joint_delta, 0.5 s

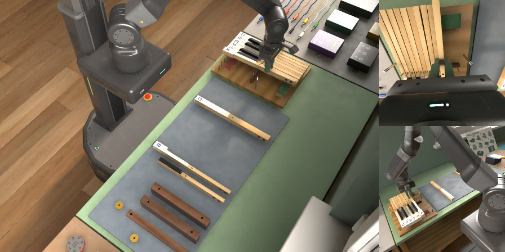R joints -37 47 82 -2 48 38, 533 269 82, 5 0 -100, 1 -100 0, 12. Torso joints 405. Base. Camera 918 -766 1258, -33 45 -83, 81 59 -1

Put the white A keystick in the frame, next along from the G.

R500511503499487501488 B500500500
